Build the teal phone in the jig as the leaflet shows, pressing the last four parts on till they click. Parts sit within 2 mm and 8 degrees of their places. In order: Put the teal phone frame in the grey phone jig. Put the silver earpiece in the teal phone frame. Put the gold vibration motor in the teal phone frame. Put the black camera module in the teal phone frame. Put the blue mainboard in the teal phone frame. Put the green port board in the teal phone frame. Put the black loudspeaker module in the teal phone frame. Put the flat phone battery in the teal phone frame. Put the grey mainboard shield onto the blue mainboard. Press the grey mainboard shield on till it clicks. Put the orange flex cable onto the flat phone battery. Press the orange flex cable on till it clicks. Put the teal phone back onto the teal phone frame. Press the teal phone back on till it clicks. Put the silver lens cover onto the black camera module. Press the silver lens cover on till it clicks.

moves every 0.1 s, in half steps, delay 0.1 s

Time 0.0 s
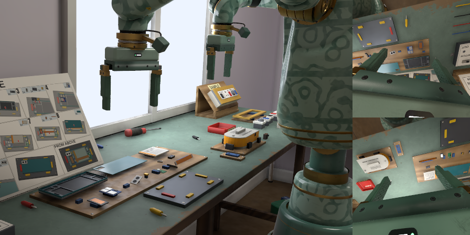C511 R538533587501600500449500414110e570461650 L479540486500600500419500441110e532461442

hold
R500506500e498494496 L500506500
R500518500e498492494 L500518500e497512503
R500530500e495498493 L500532500e496516506
R500532500e493502494 L502532499e496514506
R502520499e497496493 L503518501e498506505
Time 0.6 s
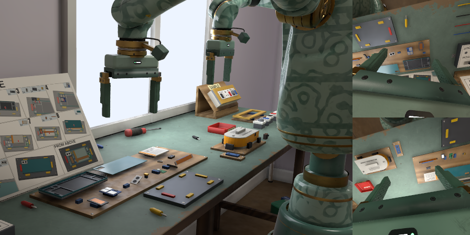C511 R538538587501600500449501414110e569461649 L479545486500600500419500441110e531463442

Re500488496 Le501498502
L502498499
hold
hold
R511500526500514500500 L486506508500512500478
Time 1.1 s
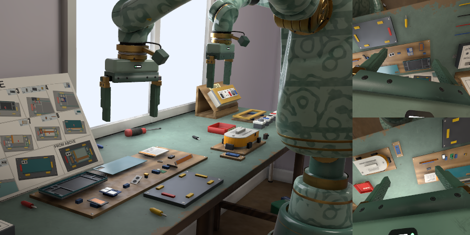C511 R538539587501600500449500414110e569459648 L480546486500600500419500441110e531463443

R522498554500530500500 L472510516500528500500
R529498577500540500500 L462520522500538500500
R533500586500546500500 L455530523500540500500
R539500594500552500500 L453542522500542500500
R543498604500558500500 L445552534501550502500
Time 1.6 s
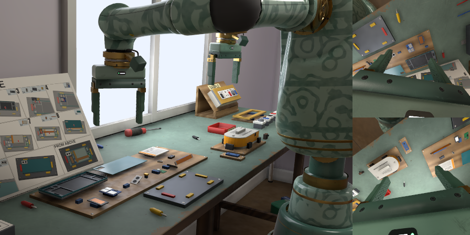C511 R545539603500600500425500434110e578459660 L471551490501600500406501465088e527485444

R547500615500562500500 L440562538499556503500
R549500618502564499500 L438572538499558503500
R546500611501560497500 L436580535499560503500
R540498598499554498500 L438586532499558503500
R533500580500544500500 L440586533499556503500e463536578
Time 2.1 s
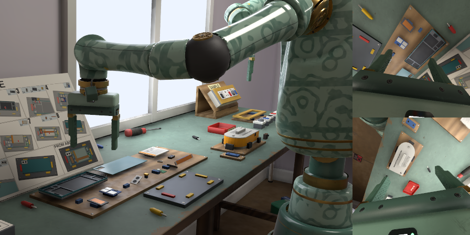C511 R556539632500600499402500482110e602460679 L456570498502600500401502515088e518508460

R524500559502532499500 L446580531499550503500e465526577
R514500535502520499500 L453568523500540504500
R506498515 L465550514500528504500
L480530508499518503500
L491510504
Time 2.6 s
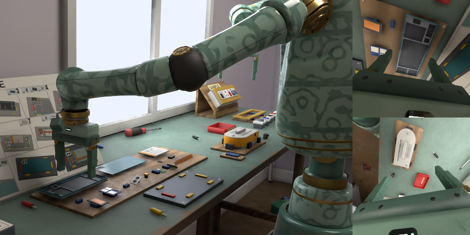C511 R561539643500600499400500503110e616462685 L445587504501600500412501548088e510516478

hold
R500500500
L499500498
hold
hold
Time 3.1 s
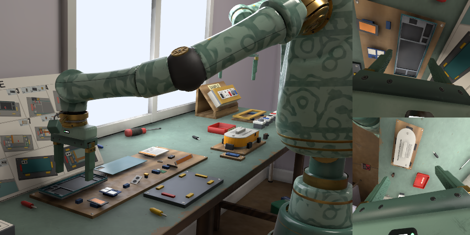C511 R561539643500600500400500503110e616462685 L444589505501600499414501551088e509516481

hold
L503512501
L503526501501500502500e502504504
L503530501
L502522499
L502514499
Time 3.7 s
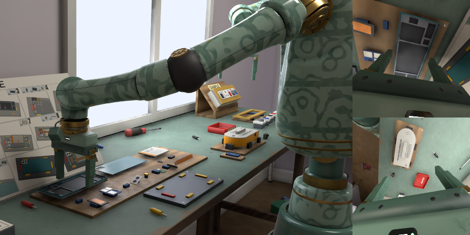C511 R561539643500600500400501503110e616462685 L444594505500600500414500551088e509517482

hold
hold
hold
L500498500500500500484
hold
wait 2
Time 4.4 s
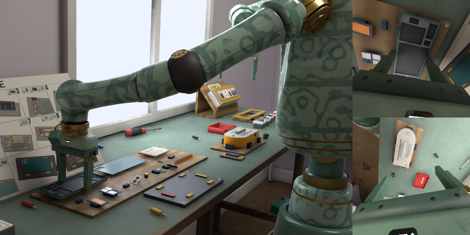C511 R561539643500600500400500503110e616462685 L444595505500600500414500551075e509518483

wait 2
L502488499
L507478501
L528474504
L556478509
L589480515
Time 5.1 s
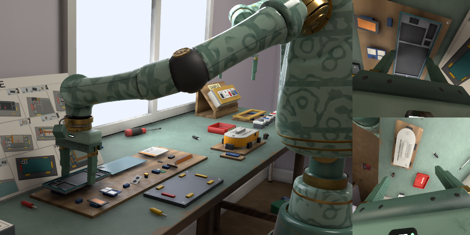C511 R561539643501600500400501503110e616462685 L446591506500600500414500551076e510517478

L610480520
L621484521
L624490523
L622498523
L622502523
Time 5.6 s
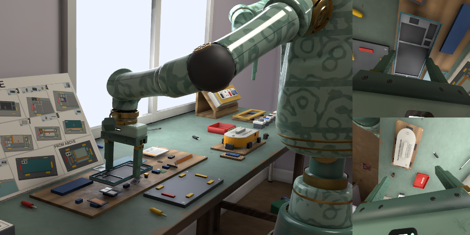C511 R561539643501600500400501503110e616462685 L476587511499600500414499551076e520513459

L622508523
L620514524
L611518522
L596518517
L570514512
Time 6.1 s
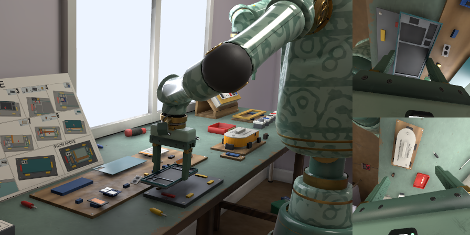C511 R561539643501600500400501503110e616462685 L506590517499600500414500551076e527512452

L547512509
L524506505
hold
hold
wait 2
L498506501
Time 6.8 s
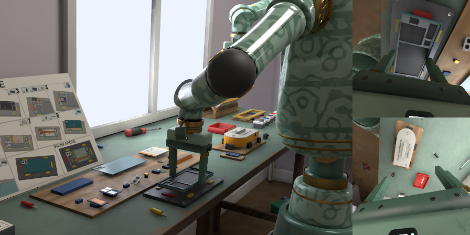C511 R561539643500600500400500503110e616462685 L514593519500600500414500551076e529514452

L498514501501500502500
L498516501
L500512500
L500508500
hold
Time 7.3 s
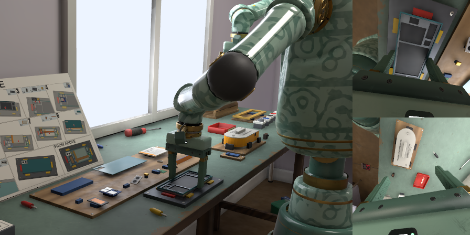C511 R561539643500600500400500503110e616462685 L514596519499600500414499551076e530516453

hold
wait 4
L500500500500500500510
L500500500500500500504
hold
hold
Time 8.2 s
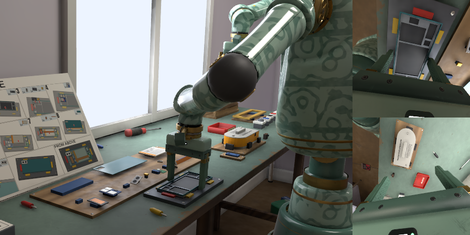C511 R561539643500600500400500503110e616462685 L514596519499600500414499551080e530517453

L500492500
L502478499
L496470512500498500460
L487472536500490500460
L476476564500482500478
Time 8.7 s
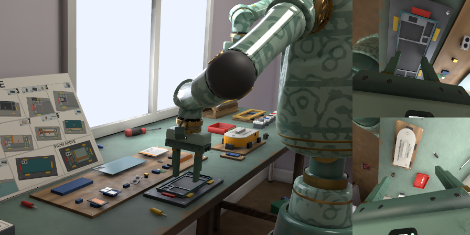C511 R561539643500600500400500503110e616462685 L513592521499600500413499550039e529515453

L469478586500476500500e464542571
L464480601500472500500e448532589
L462486607500470500500e439516599
L462494607500470500500e442506602
L461502605502470499500e449500603
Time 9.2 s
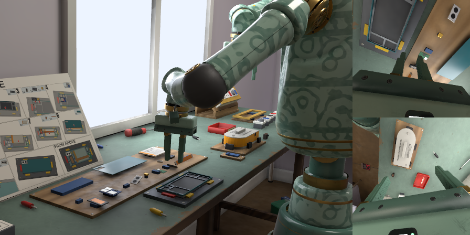C511 R561539643501600500400501503110e616462685 L505588542499600500405499530028e519524472

L463510600502472499500e459498599
L467514589500474500500e468496591
L475516571501480502500e478492574
L481514549503486501500e489496552
L490510528502492499500
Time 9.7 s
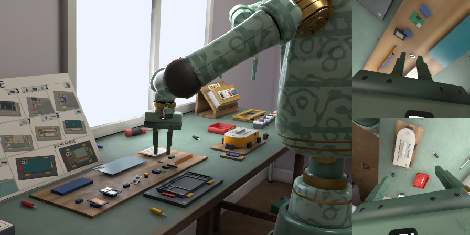C511 R561539643500600500400500503110e616462685 L496591568499600499400500506028e508523497

hold
hold
L500498500501500502500
hold
L502500499
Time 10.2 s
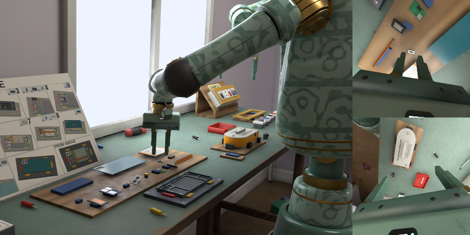C511 R561539643500600500400500503110e616462685 L495592570500600500400500503028e508523500

hold
hold
hold
L500510500500502500500
L501522502500504500500
L501524502
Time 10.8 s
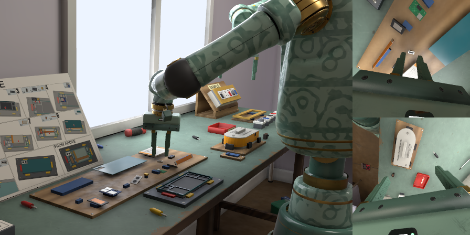C511 R561539643500600500400500503110e616462685 L495593570500600500400500504028e508523500

L500520500
L500512500
L500506500
hold
hold
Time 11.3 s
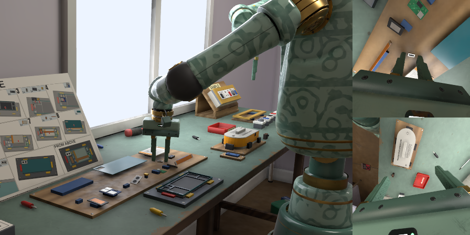C511 R561539643500600500400500503110e616462685 L495597570500600500400500505028e510525502

L502498499500500500485
hold
hold
hold
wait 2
L500482500
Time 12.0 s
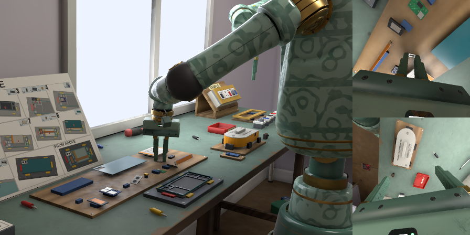C511 R561539643500600500400500503110e616462685 L495597570500600500400500505015e510525502

L500468496
L505466474500506500500
L510474446499512498500
L517476415500518500500
L522478396500522500500
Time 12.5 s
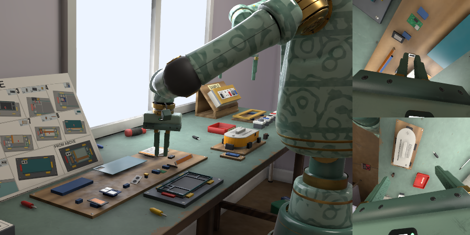C511 R561539643500600499400500503110e616462685 L496591563500600500401500511015e508522495

L523482387499524498500
L522488385499524498500
L522496385499524498500
L522500385500524500500
L522508385500524500500
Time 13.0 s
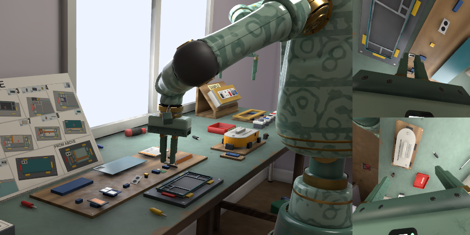C511 R561539643500600499400500503110e616462685 L501587536500600500404500530015e513512468

L522514385500522500500
L520518397499520498500
L517518411499518498500
L512516435500514500500
L508512456498510501500
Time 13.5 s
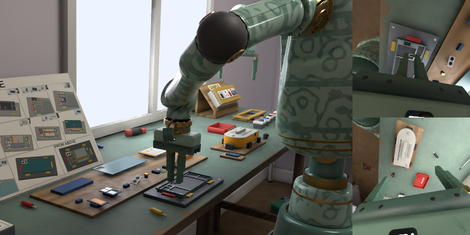C511 R561539643500600500400500503110e616462685 L507591507500600500413500549015e524498449

L504506479
hold
hold
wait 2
L502506499
L504512498
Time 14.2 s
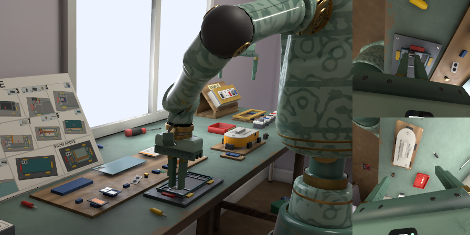C511 R561539643500600500400500503110e616462685 L507592503500600499414500551015e525495447

L504514498
L502510499
L500506500
hold
hold
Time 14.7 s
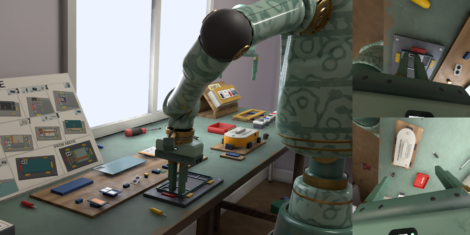C511 R561539643500600500400500503110e616462685 L508595503500600499414500551015e525497447

L500500500
hold
hold
hold
L502500499502500499504
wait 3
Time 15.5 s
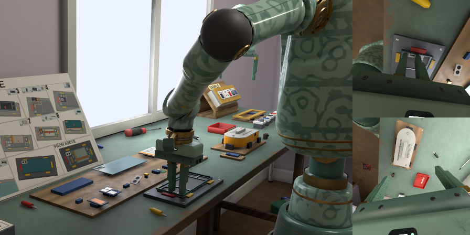C511 R561539643500600500400500503110e616462685 L508595503500600500414500551019e525497447

L500492500
L500480500
L496472506501510502503
L490476517501526502500
L480480530500546500500
L472482542498564501500
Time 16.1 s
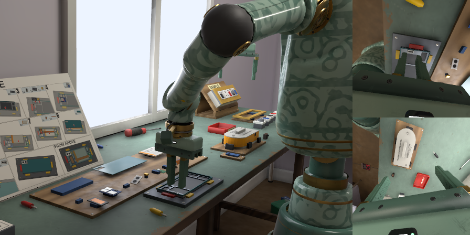C511 R561539643500600500400500503110e616462685 L507591504500600501419499558022e525495447

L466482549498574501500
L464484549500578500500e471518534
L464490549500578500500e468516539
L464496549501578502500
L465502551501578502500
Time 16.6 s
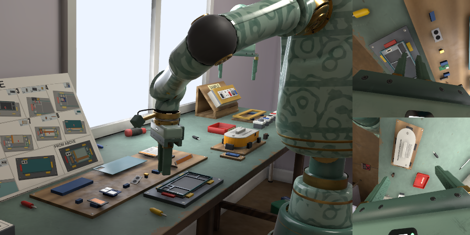C511 R561539643500600500400500503110e616462685 L498587516500600500470500595022e519500455

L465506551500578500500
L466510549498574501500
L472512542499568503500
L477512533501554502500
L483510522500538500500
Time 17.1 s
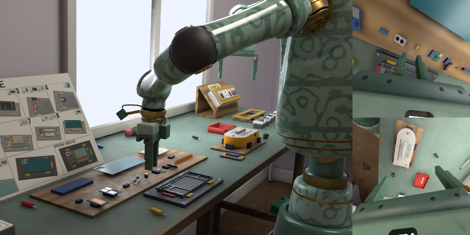C511 R561539643501600500400501503110e616462685 L489589529500600499537501593022e511505466

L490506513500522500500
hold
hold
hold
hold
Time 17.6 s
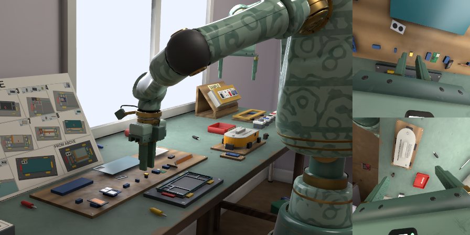C511 R561539643500600500400500503110e616462685 L487591532500600500553500585022e510507470

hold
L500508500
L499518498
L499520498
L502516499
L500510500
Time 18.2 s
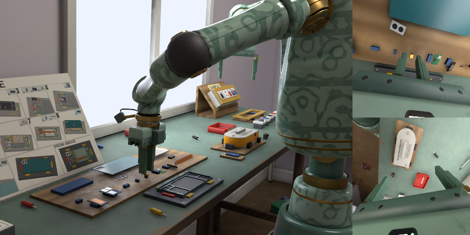C511 R561539643500600500400500503110e616462685 L487593532500600500553500585022e510508471

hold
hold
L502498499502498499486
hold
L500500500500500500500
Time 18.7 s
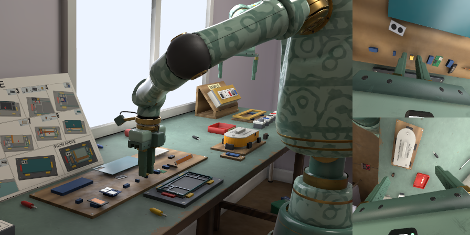C511 R561539643500600500400500503110e616462685 L487595532500600500553500585017e510509471

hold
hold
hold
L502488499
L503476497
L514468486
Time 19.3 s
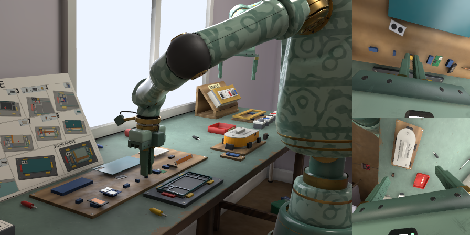C511 R561539643500600500400501503110e616462685 L487594532500600500553500585009e510508471

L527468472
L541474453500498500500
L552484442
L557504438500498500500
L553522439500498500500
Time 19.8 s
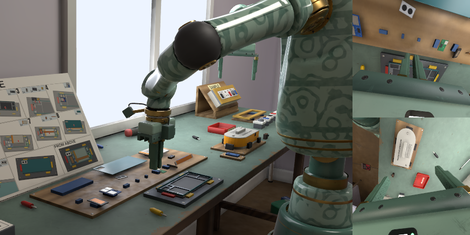C511 R561539643500600500400501503110e616462685 L495588523500600500552500585009e514502460

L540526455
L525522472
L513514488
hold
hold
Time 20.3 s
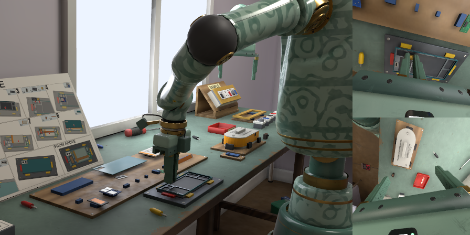C511 R561539643500600500400500503110e616462685 L504593513500600500551500586009e520500454

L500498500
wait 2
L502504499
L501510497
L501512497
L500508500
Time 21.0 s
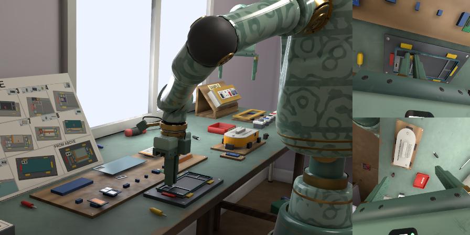C511 R561539643500600500400500503110e616462685 L504594513500600500551500586009e520500454

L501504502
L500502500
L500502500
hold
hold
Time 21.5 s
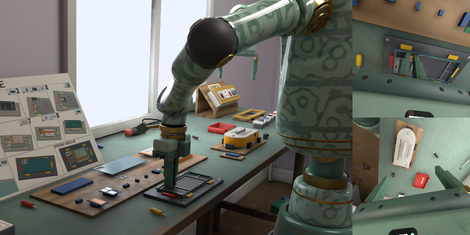C511 R561539643500600500400500503110e616462685 L504595513500600500551500586009e519501454

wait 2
L500498500499498498504
hold
L500492500500500500500
L502480499
L501472513500510500513
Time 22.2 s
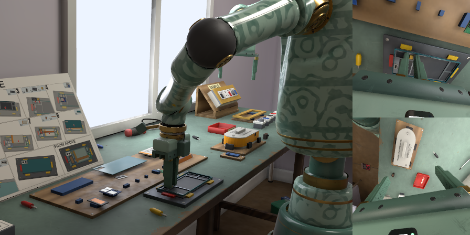C511 R561539643500600500400501503110e616462685 L504595513500600500551500586013e519501454

L501474539500524500500
L500480569500542500500e467516542
L500482595500558500500
L500482610498570501500
L502486616500572500500
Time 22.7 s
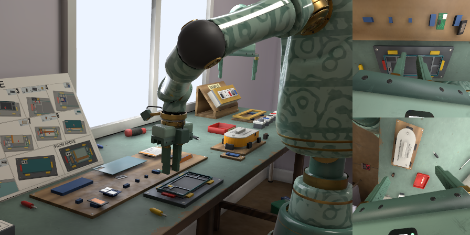C511 R561539643501600500400501503110e616462685 L503589526500600500573500569026e514503461

L502492616500572500500
L500496615500572500500
L501500614500572500500
L501506614501572502500
L501510608503568501500
